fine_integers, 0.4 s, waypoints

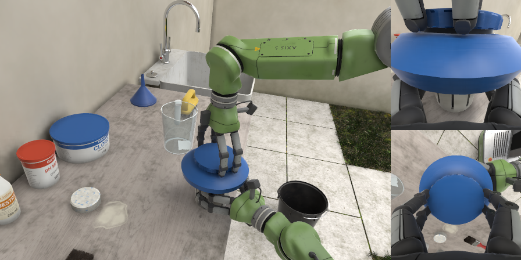R 571 194 153, 0 -1 -100, -99 12 0, 97, tips 20 -55 147, 18 57 148, -18 60 148, -18 -59 147. L 563 195 67, 98 17 -5, 17 -99 0, 85, tips 18 50 146, 18 -51 147, -18 -51 147, -18 50 146. Camera 99 567 608, 71 -45 -54, -51 -86 6
57087,19396,15344,20814,-23467,60,9666,1958,-5519,14722,1842,5748,14756,-1842,5954,14753,-1842,-5898,14723,56332,19519,6656,-21921,-1883,-20788,8516,1841,5014,14647,1842,-5102,14654,-1842,-5076,14664,-1842,4999,14639

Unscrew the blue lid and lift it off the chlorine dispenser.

56866,19448,15757,26228,-17111,-44,8173,1856,-1108,14022,1842,-759,13135,-1842,-721,13231,-1842,852,13112,56370,19445,6666,-21890,-1910,-20776,7076,1842,659,13619,1842,1238,12367,-1842,1261,12371,-1842,-1291,12367
